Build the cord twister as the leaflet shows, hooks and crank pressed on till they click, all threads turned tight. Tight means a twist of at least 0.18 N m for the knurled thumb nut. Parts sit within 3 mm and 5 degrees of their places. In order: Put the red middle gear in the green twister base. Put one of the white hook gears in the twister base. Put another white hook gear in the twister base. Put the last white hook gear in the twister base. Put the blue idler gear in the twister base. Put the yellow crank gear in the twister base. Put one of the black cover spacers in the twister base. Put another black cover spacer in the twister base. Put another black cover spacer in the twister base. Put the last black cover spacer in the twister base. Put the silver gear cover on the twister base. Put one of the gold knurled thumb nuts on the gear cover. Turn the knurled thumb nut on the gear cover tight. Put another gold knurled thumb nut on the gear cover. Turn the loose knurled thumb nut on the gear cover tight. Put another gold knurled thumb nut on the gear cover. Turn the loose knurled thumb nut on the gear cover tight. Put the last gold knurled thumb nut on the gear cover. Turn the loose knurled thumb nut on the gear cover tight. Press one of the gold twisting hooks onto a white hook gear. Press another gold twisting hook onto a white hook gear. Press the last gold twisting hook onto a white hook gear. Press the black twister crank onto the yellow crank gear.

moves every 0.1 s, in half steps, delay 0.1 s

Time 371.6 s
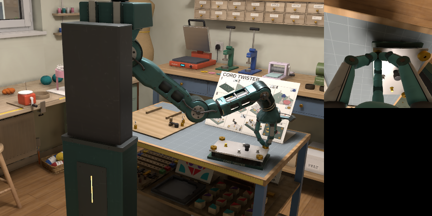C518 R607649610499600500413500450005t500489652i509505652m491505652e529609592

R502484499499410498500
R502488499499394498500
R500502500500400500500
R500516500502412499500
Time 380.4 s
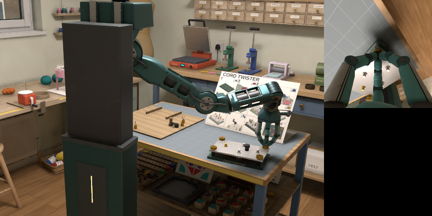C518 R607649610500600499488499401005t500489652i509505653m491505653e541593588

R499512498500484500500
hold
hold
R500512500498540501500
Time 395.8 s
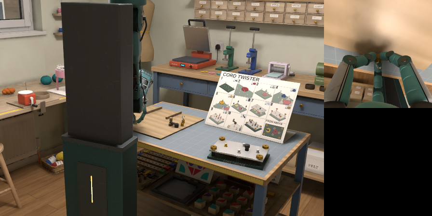C518 R465649682500600500564500423010t500488651i511506652m487508652e468606605

R569444460500516500500
R585468451500520500500
R591484447498522501500
R592494447498524501500
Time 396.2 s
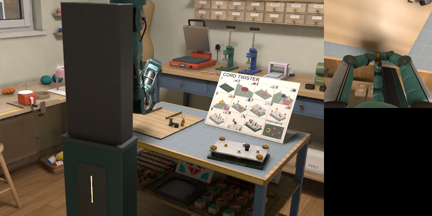C518 R481638674500600501554501416010t500488652i511506652m487508652e472607601

R592500447498526499500
R592502447499526498500
R592500447499526498500
R594500446499528498500
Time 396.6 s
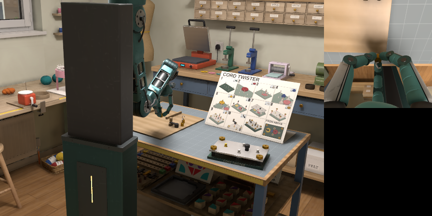C518 R501638662499600500537501407010t500488652i511506652m487508652e475608596

R594500446499528498500
R594500446498526499500
R593500449498526499500
R593500449500526500500
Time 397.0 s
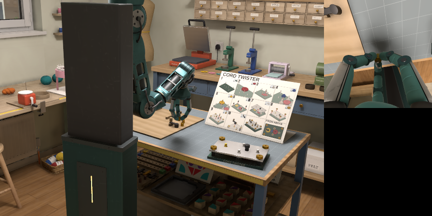C518 R522638650500600500517500401010t500488652i511506652m487508652e480607595

R592500447500524500500
R592500447499524498500
R592500447499522498500
R594500446499520498500
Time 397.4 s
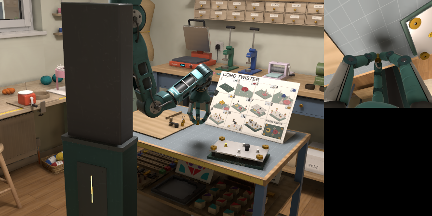C518 R543638639499600501498501400010t500488652i511506652m487508652e490605594

R594498446498518499500
R592498447498516499500
R591500447499516498500
R591504447499514498500
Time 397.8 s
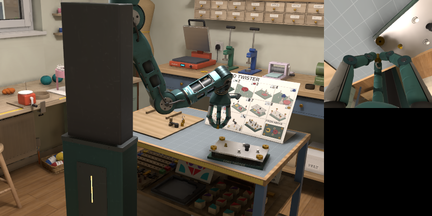C518 R564638627499600500484500401010t500488652i511506652m487508652e503600592

R591510449499512498500
R578522455499510498500
R560532465499508498500
R534534481
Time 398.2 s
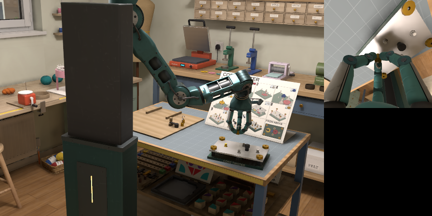C518 R582641617500600500475500403010t500488652i511506652m487508652e515593590

R513530494
R500518500
R498506501
hold
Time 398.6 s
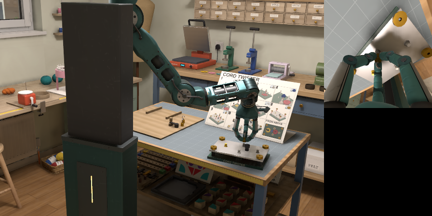C518 R585647615500600500474500403010t500488652i511506652m487508652e516592589

hold
hold
R501504502
R501508502
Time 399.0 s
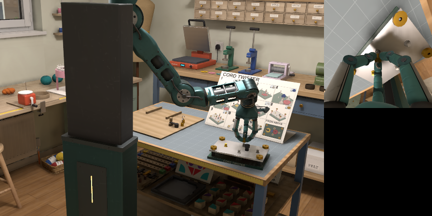C518 R585647615500600500474500403010t500488652i511506652m487508652e515592589

R501510502
R500510500
R502510499
R500512500
